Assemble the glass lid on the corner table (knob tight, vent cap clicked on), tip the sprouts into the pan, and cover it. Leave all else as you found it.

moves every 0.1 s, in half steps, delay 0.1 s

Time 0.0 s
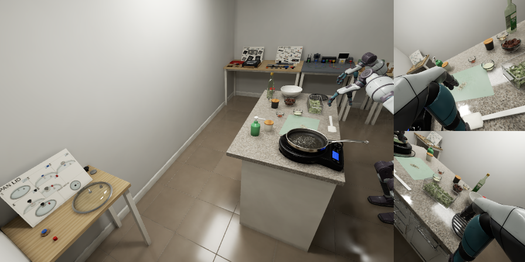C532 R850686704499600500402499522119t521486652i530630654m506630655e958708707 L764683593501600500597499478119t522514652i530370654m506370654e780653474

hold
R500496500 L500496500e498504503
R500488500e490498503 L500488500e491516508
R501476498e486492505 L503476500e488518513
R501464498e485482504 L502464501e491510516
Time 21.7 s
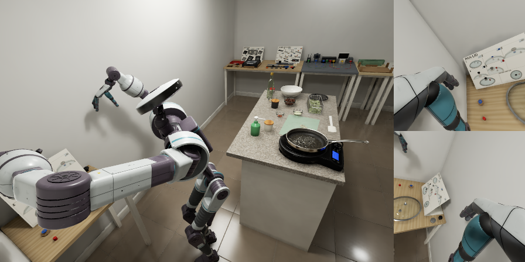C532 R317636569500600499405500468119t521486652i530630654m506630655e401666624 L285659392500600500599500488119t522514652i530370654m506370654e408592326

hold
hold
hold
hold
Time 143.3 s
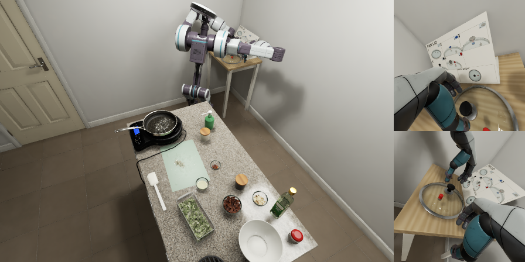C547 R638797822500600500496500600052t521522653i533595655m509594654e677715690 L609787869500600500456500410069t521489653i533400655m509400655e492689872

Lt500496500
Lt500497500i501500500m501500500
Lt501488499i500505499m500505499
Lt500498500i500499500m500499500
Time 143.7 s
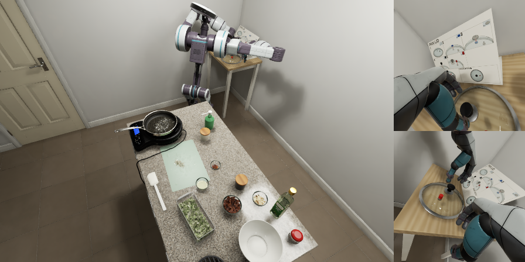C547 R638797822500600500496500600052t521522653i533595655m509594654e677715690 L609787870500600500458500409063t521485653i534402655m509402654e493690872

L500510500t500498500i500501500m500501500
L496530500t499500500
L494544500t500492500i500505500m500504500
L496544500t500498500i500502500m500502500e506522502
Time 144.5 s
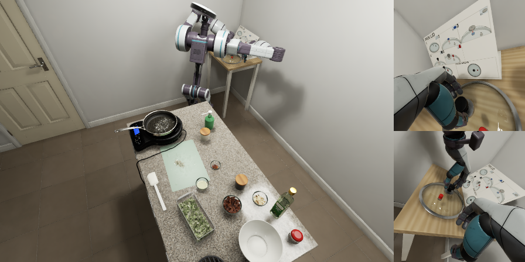C547 R638797822500600500496500600052t521522653i533595655m509594654e677715690 L609798870500600500458500409050t522477653i534406654m509406655e494696873

hold
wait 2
Lt500496500i500503500m500503500
Lt500495500i500505500m500505500
Lt500495500
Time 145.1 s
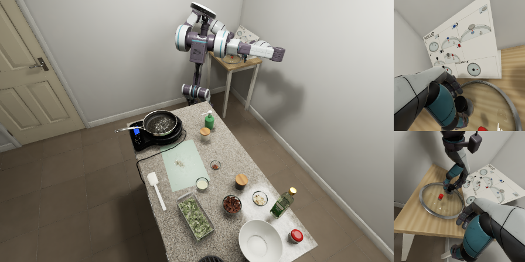C547 R638797822500600500496500600052t521522653i533595655m509594654e677715690 L609798870500600500458500409051t521478653i534406654m509406654e495697873

Lt500495500i500505500m500505500
Lt500496500i500505500m500505500
Lt500501500i500505500m500505500
L500500500i500505500m500505500
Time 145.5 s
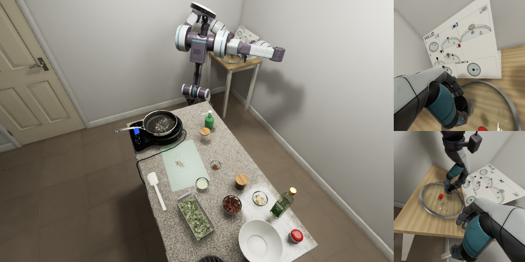C547 R638797822500600500496500600052t521522653i533595655m509594654e677715690 L609798870500600500458500409040t522473654i534413654m509413654e495697873

Li500505500m500505500
Li500499500m500505500
Lt500495499i500502499m500502499
Lt501482496i499508498m500506497
Lt502475494i498512497m499510496
hold
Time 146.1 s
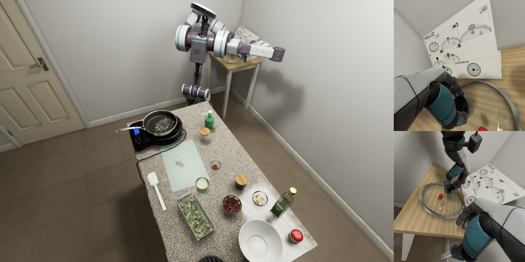C547 R638797822500600500496500600052t521522653i533595655m509594654e677715690 L609799870500600500458500409034t521472653i534417654m509418654e495697873

Li498512497m499511496
Lt502475494i499514497m500512496
Lt503472492i498515496m500514495
Lm500513495
R500498500 Lt502478495i498511497m499510496
R496480498 L498490500
R490456496 L498478498
R484428498500502500500 L496454498t502476494i499512497m500511496e490468498
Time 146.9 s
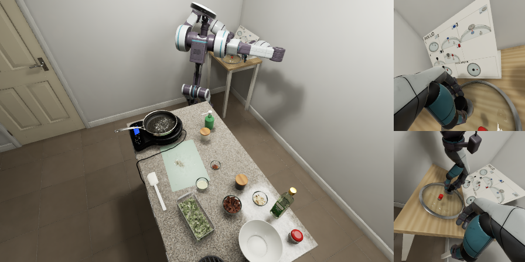C547 R638796822500600500496500600052t521522653i533595655m509594654e676715690 L609798870500600500458500409033t521471653i534417655m508419654e494696873

R480408502500504500500 L494434496t503473493i498514496m500512495e488454496
R478398510500508500500 L490412496t503470491i498516495m500514494e478446496
R482400522498514500500 L488406494t503469491e476442494
R486402540498518500500 L486398498i498517495e476442492
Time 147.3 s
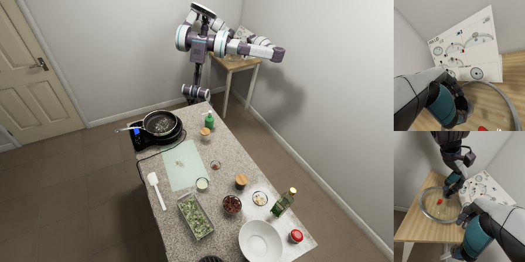C547 R635779823500600501499499600052t521522653i533595655m509594654e676715689 L607787869500600500458500409032t521471653i534417655m509419654e492689872

R488408550498522500500 L484402502e472444492
R490410556500524500500 L478404512e460446494
R490410560500524500500 L472402522e454448494
R492410560500524500500 L462406538500498500500
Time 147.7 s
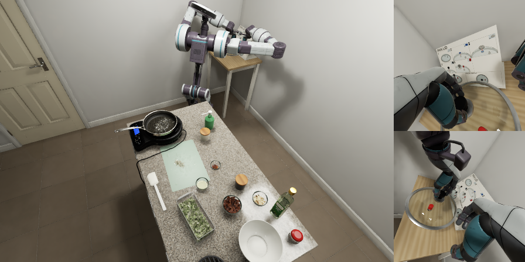C547 R632760832500600500513500599052t521522653i533595655m509594654e679709701 L604768870500600500458500409032t521471653i534418655m509419654e485678871

R492408560500526498500 L454412550e436456494
R490412558500526498500e502444586 L448426564e434468496
R490412558500526498500e498438586 L446428570e428474496
R492412558500524498500e492436582 L442428574e426478496
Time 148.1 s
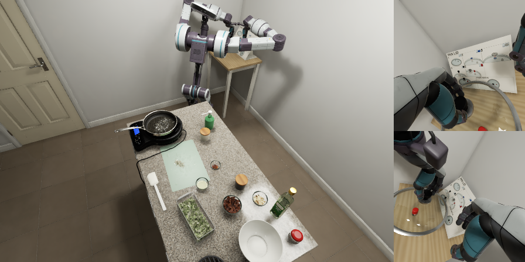C547 R631742844499600500531500595052t521522653i533595655m509594654e681699718 L596752879500600500459500409032t521471653i534418655m509419654e472670870

R492422552498522498500e490444576 L436434570e428480494
R494436540500518498500e490454560 L430436564e422486492
R496454528500512498500 L422436556500498500500e418486490
R498478512500506500500 L412442544e414490488
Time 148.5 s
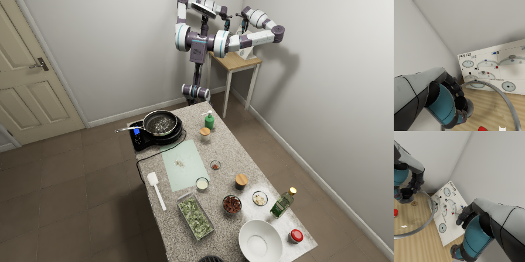C547 R629726854500600500545500589052t521522653i533595655m509594654e679687733 L583739894500600500459500409032t521471653i534418655m509419654e457666869

R498492504 L406448534e410486482
R500498498 L400454522e402490478
L394462512e396500476
L390468500e396504472
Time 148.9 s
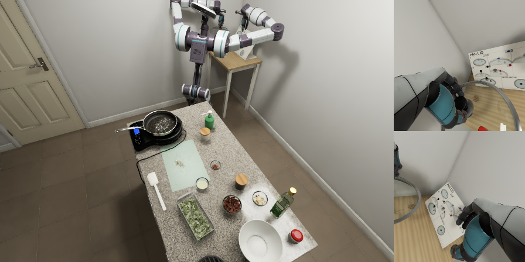C547 R629723856500600500548500588052t521522653i533595655m509594654e678685735 L565729901500600500460500409032t521471653i534418655m509419654e438664866

L390472494500498502500e394502466
L392476490e402506464
L400480488e408512464
L420484490e424512468
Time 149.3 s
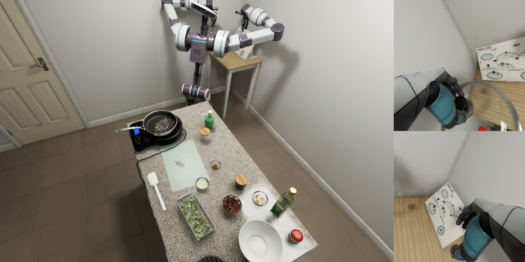C547 R629723856500600500547500588052t521522653i533595655m509594654e678685735 L542724901500600500460500408032t521471653i534418655m509419654e416666860

L444486492e448508476
L472492496e474500486
hold
hold
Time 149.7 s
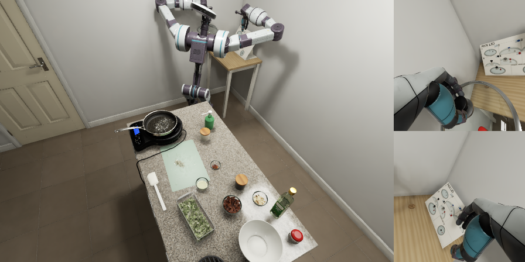C547 R628723856500600500547500588052t521522653i533595655m509594654e678685735 L529722899500600500460500408032t521471653i534418655m509419654e404668854

hold
hold
hold
hold
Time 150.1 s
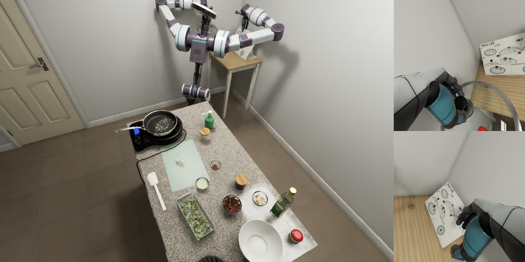C547 R629723856500600500547500588052t521522653i533595655m509594654e678685735 L530722899500600500460500408032t521471653i534418655m509419654e405667855

R498498498 L498494498
hold
R500498498
hold
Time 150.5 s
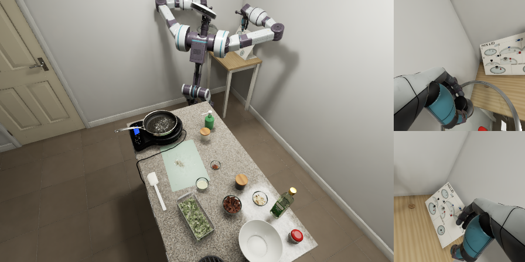C547 R629723856500600500547500588052t521522653i533595655m509594654e678685735 L530722899500600500460500408032t521471653i534418655m509419654e405667854

hold
B499501499
B494503494
B487507486
B479511477
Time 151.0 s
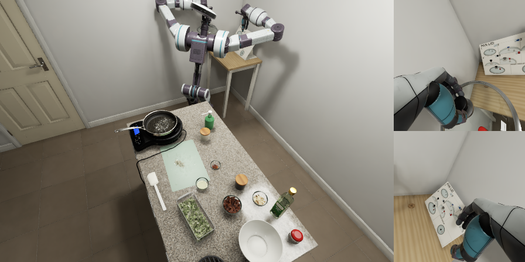C547 R629723854500600499548501588052t521522653i533595655m509594654e678685734 L531723899499600500460499409032t521471653i534418655m509419654e405667854

B472515469
B465519461
B459524454
B453527448
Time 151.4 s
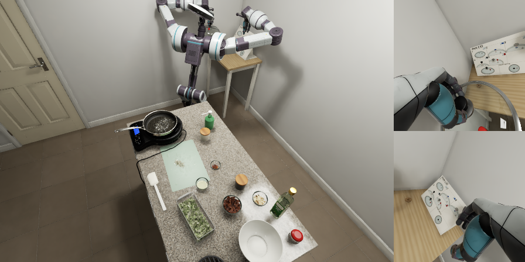C547 R630723833500600500556500583052t521522653i533595655m509594654e669685712 L536722886499600500451499413032t521471653i534418655m509419654e407667854

B448530442
Lt504468490m499513495 B444533437
B441536432
L496492496500500498500 B438538429
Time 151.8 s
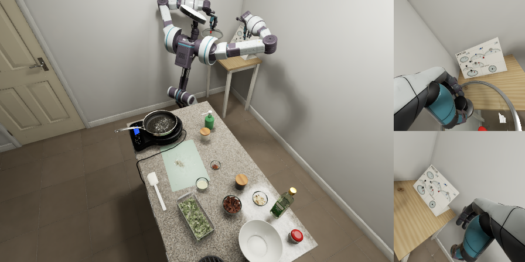C547 R627723795499600500569500572052t521522653i533595655m509594654e647685671 L543722864499600500437499422032t522471653i534418655m509419654e410667853

B436539427
L496496500 B435539426
B435540426
B435539426
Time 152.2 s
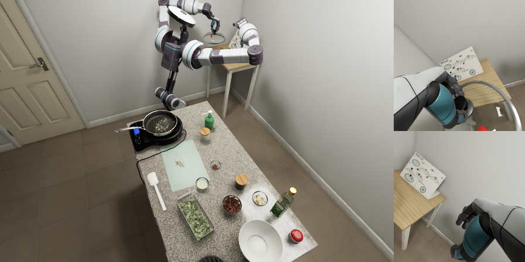C547 R614723750500600500582500557052t521522653i533595655m509594654e609685626 L546722834500600500423500436032t522470653i534417655m508419654e414668852

B436539427
B438537429
B441535433
B445532438
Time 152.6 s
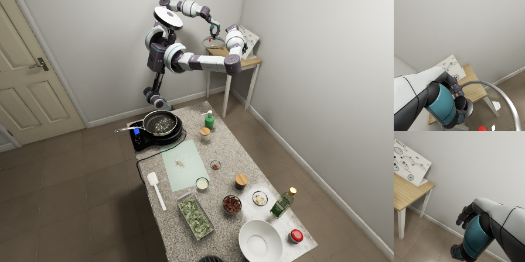C547 R593722709500600500592500539052t521522653i533595655m509594654e562685588 L543722805500600500412500453032t522470653i534417655m508419654e418668850

B449530443
B454527449
B460523455
B467519462
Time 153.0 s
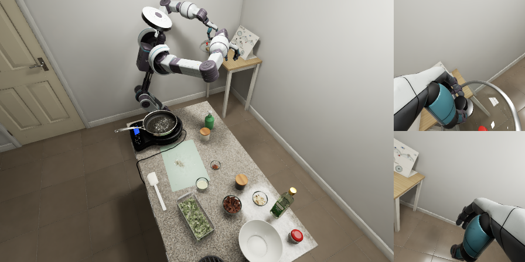C547 R571722682500600500597500524052t521522653i533595655m509594654e520685565 L537722784500600500405500468032t522470653i534417655m508419654e420668847

Lt503469491i497518494 B473515470
B480510478
B488506486
B494502494
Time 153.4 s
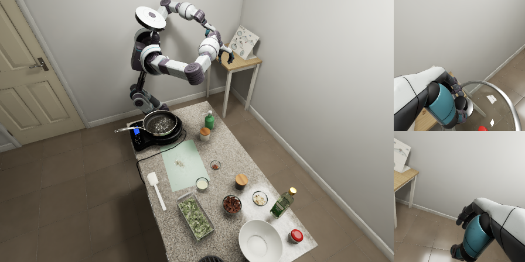C547 R558722669500600500599500516052t521522653i533595655m509594654e495685556 L532722774500600500403500475032t522471653i534418655m508419654e421668846

B495499497
B489496496
B481494492
B472491489
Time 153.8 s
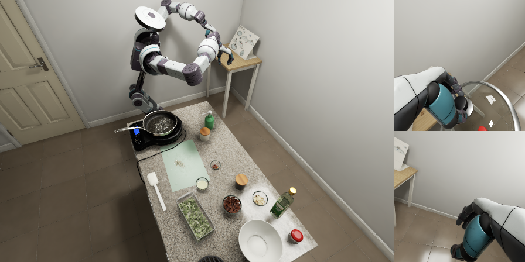C547 R557723666499600500599501515052t521522653i533595655m509594654e490685554 L533723771499600500403499477032t522471653i534418655m508419654e421668844

B464489485
B457487482
B451485479
B446483477
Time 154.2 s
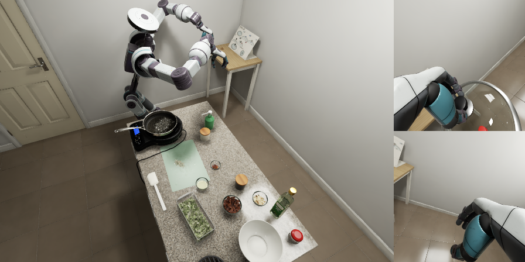C547 R542723648500600500599500510052t521522653i533595655m509594654e474685541 L522722754500600500402500481032t522471653i534418655m508419654e415668834

B440482475
B436481473
B432480472
B429479470
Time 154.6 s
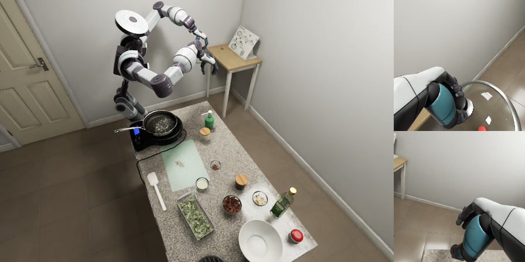C547 R519723622499600500600501503052t521522653i533595655m509594654e443685521 L506722730500600500401500488032t522471653i534418655m508419654e406668818

B427478470
B427478469
B427478469
B427478469
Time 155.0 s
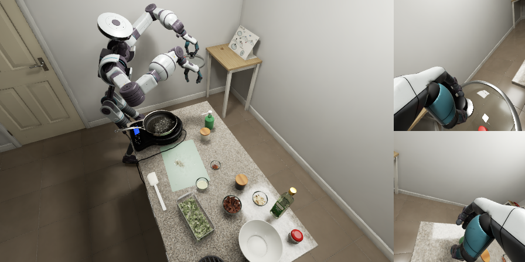C547 R487723593500600500600500495052t521522653i533595655m509594654e404685499 L484722701500600500400500496032t522471653i534418655m508419654e391668798

B429479470
B432479472
B435480473
B439481475
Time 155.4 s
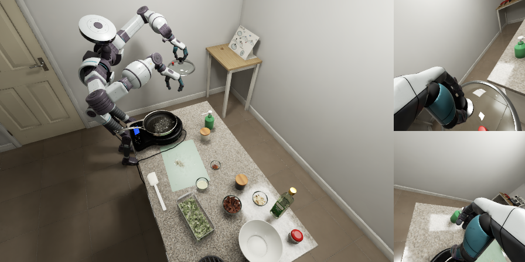C547 R454722568500600500599500486052t521522653i533595655m509594654e363685481 L460722676500600500400500505032t522471653i534418655m508419654e376668780

B445484476
Lt502469490 B451485479
B457487482
B464488485
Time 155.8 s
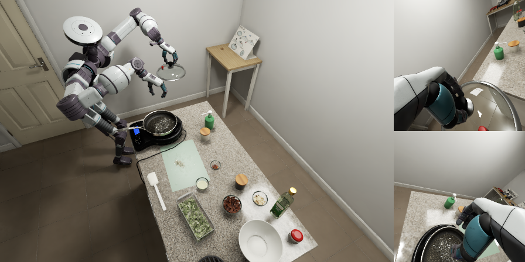C547 R427722550500600500598500480052t521522653i533595655m509594654e330685469 L440722657500600500401500511032t521471653i534418655m508419654e363668766

B471491488
B479493491
B487496494
hold
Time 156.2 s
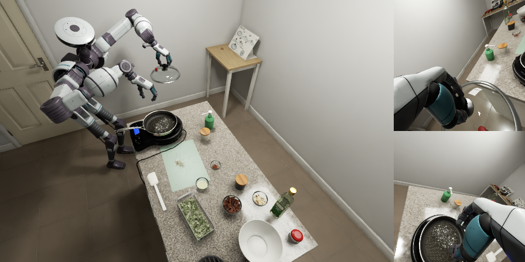C547 R413722542500600500597500477052t521522653i533595655m509594654e311685463 L430722649500600500401500514032t521471653i534418655m508419654e355668759

B499498500
B501495501
B500491501
B500488501
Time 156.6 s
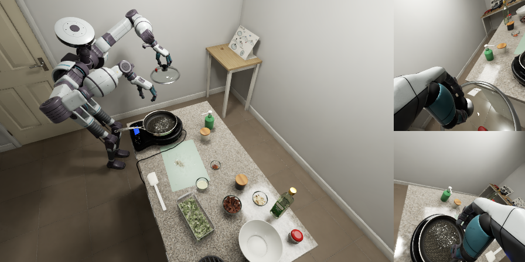C547 R414723542500600500597500477052t521522653i533595655m509594654e310685462 L430723649500600500401500514032t521470653i534418655m508419654e354668758

B499485501
B500481501
B500478502
B500475502
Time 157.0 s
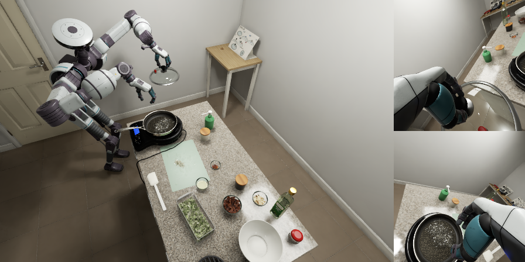C547 R413722535500600500597500477052t521522653i533595655m509594654e310685456 L429722642500600500401500514032t521470653i534418655m508419654e353668752

B500473503
B500470503
B500468503
B500466502
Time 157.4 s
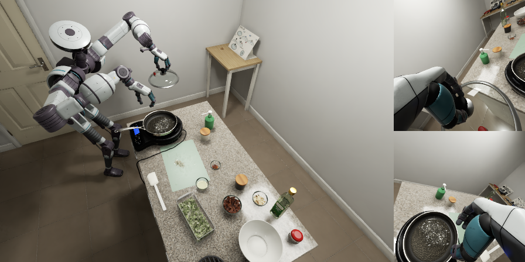C547 R414723525500600500598500478052t521522653i533595655m509594654e310685446 L429722632500600500401500513032t521470653i534418655m508419654e352668742

B500464503
B500462503
B500460504
B500459503
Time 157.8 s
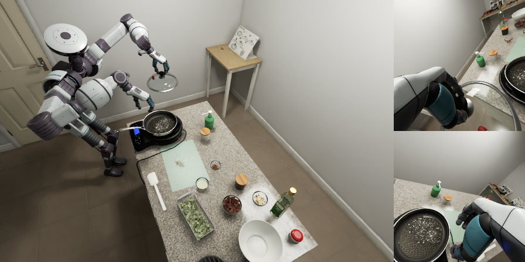C547 R413723512500600500598500479052t521522653i533595655m509594654e311685432 L428722619500600500401500513032t521470653i534418655m508419654e350668728

B500458504
B500458503
B501458504
B501458504
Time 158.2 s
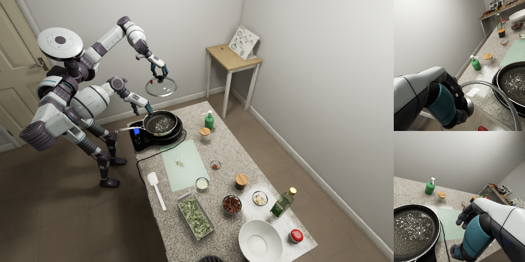C547 R413723496500600500598500480052t521522653i533595655m509594654e312685416 L427722603500600500401500512032t521470653i534418655m508419654e348668713

B500458504
B500458503
B500459503
B500460503
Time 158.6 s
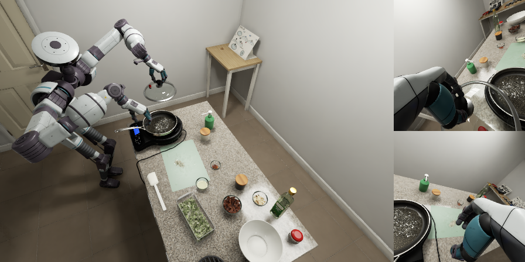C547 R414723481500600500598500481052t521522653i533595655m509594654e313685400 L426722588500600500401500511032t521470653i534418655m508419654e346668696

B500462503
B500463503
B501465503
B500467503
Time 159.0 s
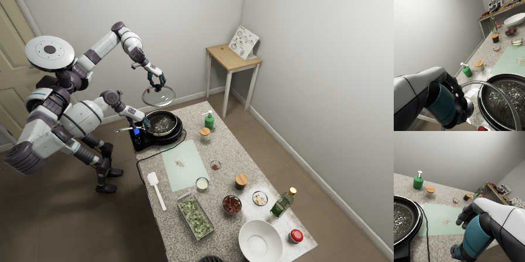C547 R414723467500600500598500481052t521522653i533595655m509594654e314685384 L426722574500600500400500510032t521470653i534418655m508419654e345668682

B500470503
B500472503
B500475502
B500478502
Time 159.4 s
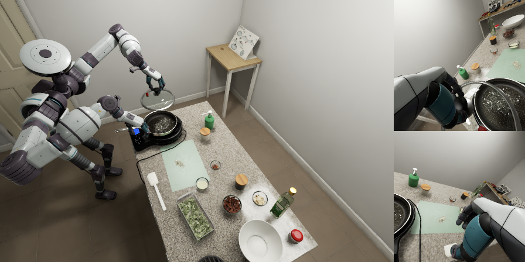C547 R415723456500600500598500482052t521522653i533595655m509594654e316685372 L425722563500600500400500509032t521470653i534418655m508419654e344668670

B500481501
B500484501
Li497519494m500512496 B500488501
B500491501
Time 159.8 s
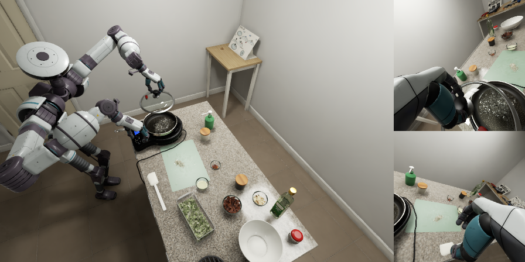C547 R415723449500600500598500483052t521522653i533595655m509594654e316685364 L425722556500600500400500509032t521470653i534418655m508419654e343668662

B500495501
hold
hold
hold
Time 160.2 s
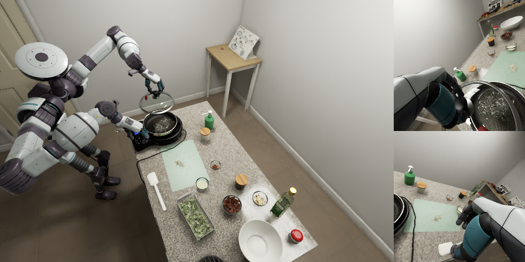C547 R415723447500600500599500483052t521522653i533595655m509594654e317685362 L425722555500600500400500508032t521470653i533417655m509418655e343668660

hold
hold
hold
Rt500497501i500505500m500501500
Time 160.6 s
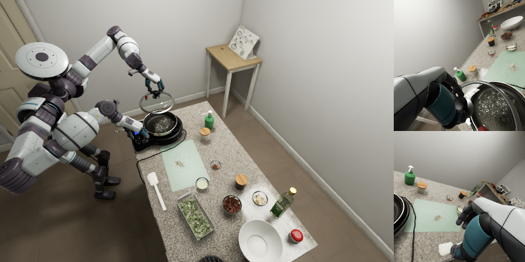C547 R415723448500600500599500483052t521522653i533595655m509594654e317685362 L425722555500600500400500508032t521470653i533417655m509418655e343668660

Rt500480501i500523497m500514499
Rt500458495i499541490m499530496
Rt500445481i497549482m498549486
Rt501458480i497540480m497550479
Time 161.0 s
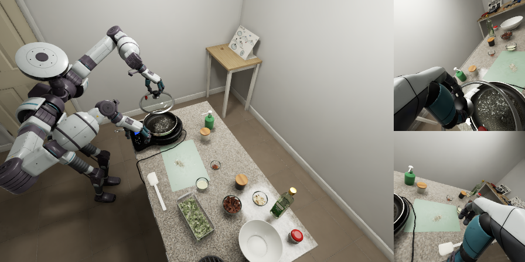C547 R415723448500600500599500483110t521491652i533627649m508617652e317685362 L425722555500600500400500508032t521470653i533417655m509418655e343668660

Rt498476483i498524485
Rt500491491i499511492m499516489
Rt500496495m500505496
Rm500502499
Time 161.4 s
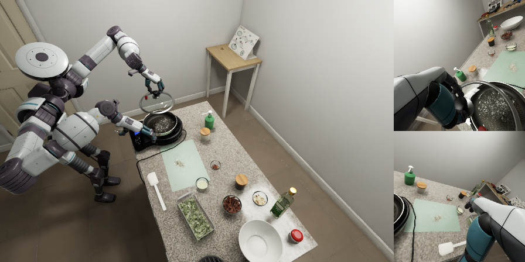C547 R415723448500600500599500483119t521457632i530659631m506659632e317685362 L425722555500600500400500508032t521470653i533417655m509418655e343668660

hold
R510504490498498500500t501504503i500496504m500496504 L492496516500498500500
R526514472494492498500t501507507i500493507m500493507 L482498540500494500500
R546524454490488498500t500510509i500490509m500490509 L470500570500488500500
R562530440486484498500t500511509i500489510m500489510 L460500594500486500500e432524560
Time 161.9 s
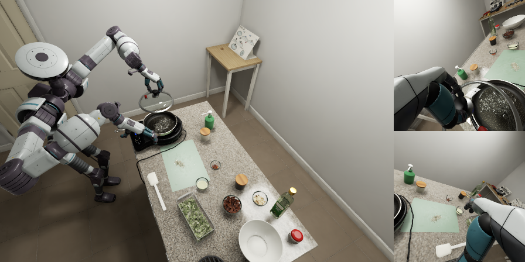C547 R419725444500600498599499486119t522461635i530655636m506655637e317686362 L423723560500600500400500506032t521470653i533417655m509418655e340669662

R570534432484482496500t500508506i500499500m500499500 L454500606500484500500e420530566
R574538426484480496500t500508505i500494502m500497500 L454500610500484500500e416538566
R574536424484480496500t500496498i500498502m500497502 L454502610500482502500e416544562
R576538422484480496500t500497499i500499503m500497504 L454502608502482502500e414540556
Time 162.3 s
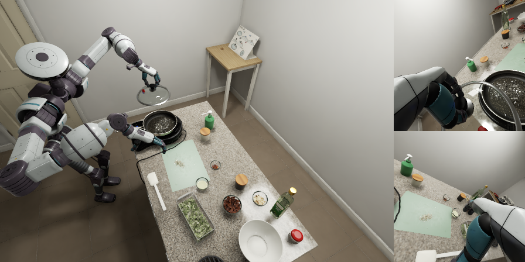C547 R434731430502599487600498499119t521472643i530647641m506649641e317690362 L414723581501600499400501495032t521470653i533417655m509418655e325676675

R576540424484480494500t500498498i500499502m500497503 L454504608502482502500e412550554
R576538424484480494500t500502501i500497502m500498502 L454500608502484500500e412562550
R574538424484480494500t500503501i500496502m500498501 L454502610500484502500e416568542
R574536426484480494500t500511505i500491504m500495502 L454502610502484502500
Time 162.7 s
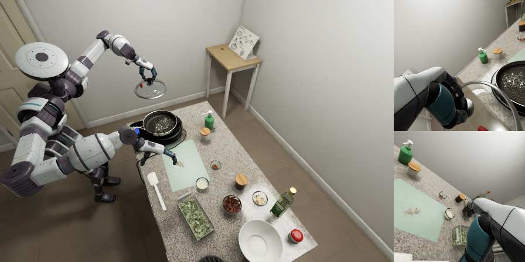C547 R449739414507597477599496514119t521470642i530645644m506645645e320692362 L405725603501600500402501483032t521470653i533417655m509418655e307687687

R574538424482480494500t500501500i500501500m499500500e524508510 L454502610502482502500
R574540424482480496500t500503501i500499500m500499500e530506514 L454502608502482502500
R576538424484480494500t500496498i500504498m500502499e532506516 L456500606500482502500
R576540424484480494500m500501500 L456502604500484502500
